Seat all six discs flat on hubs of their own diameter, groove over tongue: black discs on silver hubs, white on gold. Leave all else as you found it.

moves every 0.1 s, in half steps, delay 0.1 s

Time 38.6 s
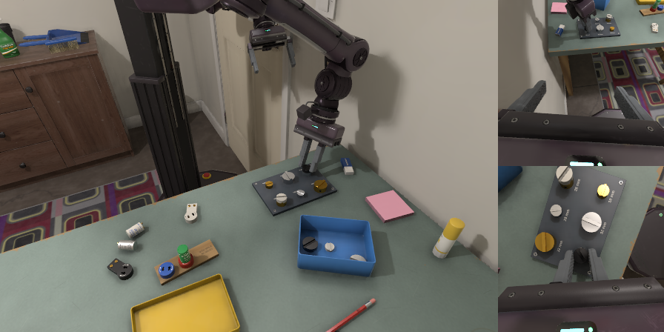C540 R532632403475593474427500569024e493522396 L517596484518566427402504479110e458566598

R494512500
R494516500
R494516500
hold
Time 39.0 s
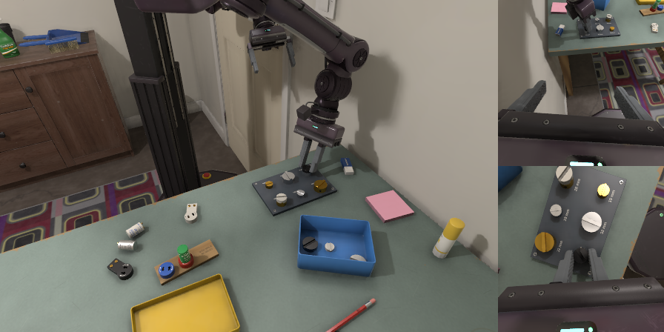C540 R532632403475593473427500569024e493522397 L517596484518566427402504479110e458566598

R494512500
R494508500
hold
hold
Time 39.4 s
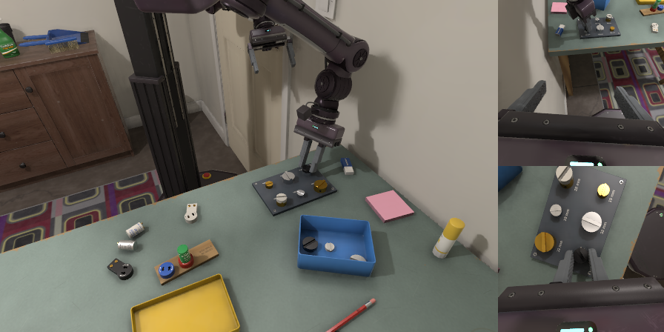C540 R532632403475593474427500569024e493522397 L517596484518566427402504479110e458566598

hold
R496500499500500500500
hold
hold
hold
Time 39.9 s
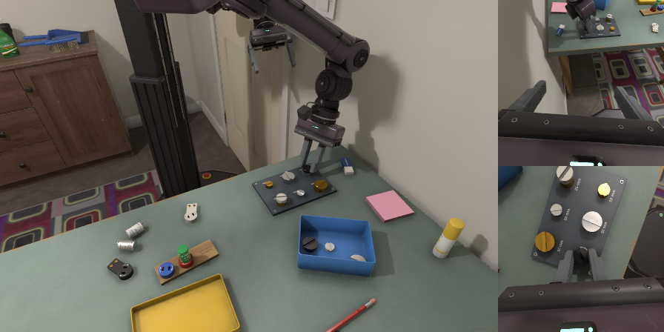C540 R532632403475593474427500569024e493522397 L517596484518566427402504479110e458566598

R494500500500500500510
hold
hold
hold
hold
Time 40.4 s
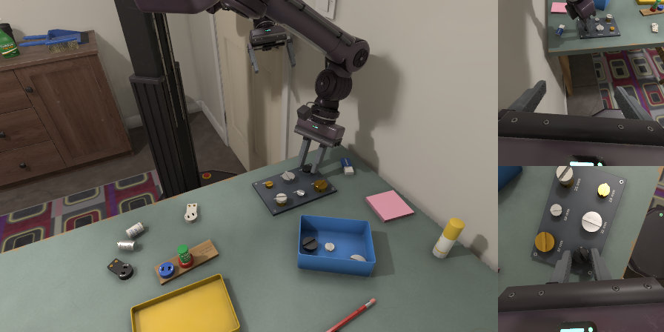C540 R532632403475593474427500569034e493522397 L517596484518566427402504479110e458566598

hold
hold
R494490500
R493476498500500500466
R493462477500494500500
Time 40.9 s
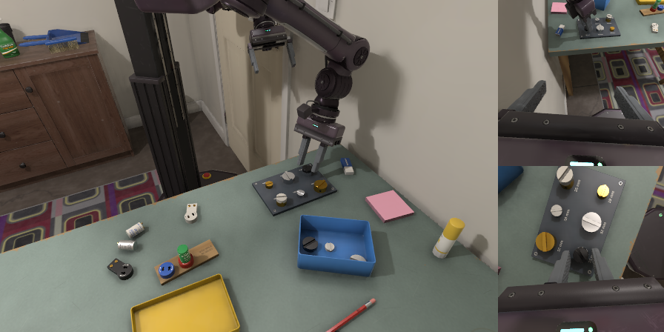C540 R532629403475593474427500569034e492520395 L517596484518566427402504479110e458566598

R491454453502486499500
R490464425502480499500
R489484409502476499500
R489496403501476497500
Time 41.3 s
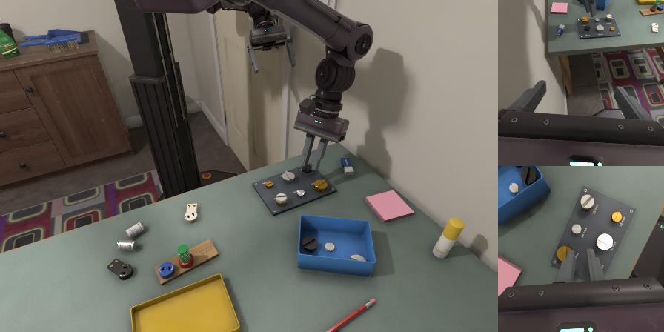C540 R531622388480594472418499557004e485514387 L517596484518566427402504479110e458566598

R490500400501476497500
R491500402502474499500e494496496
R490500404502474499500
R490500404501474497500e492510496
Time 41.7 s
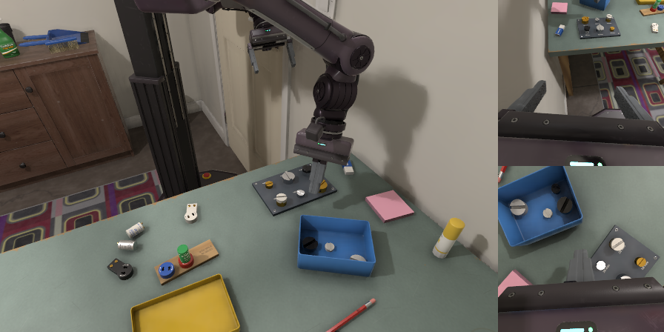C540 R530622366486595470409499541000e476511381 L517596484518566427402504479110e458566598

R488500405501474497500e495518497
R488500411502476499500
R491498421500478500500
R491498440500482500500e516524511
